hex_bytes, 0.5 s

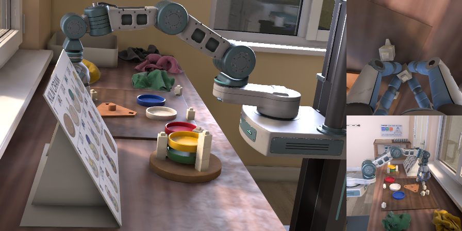R -269 470 1400, 0 100 0, -95 0 32, 26, tips 0 -21 157, 24 0 157, 0 25 157, -22 0 158. Camera 509, 3 31 95, 100 -9 0

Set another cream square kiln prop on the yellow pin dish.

8008027EB800800800F5080083A7EF7BC8007E68007BC7E884D8007DD
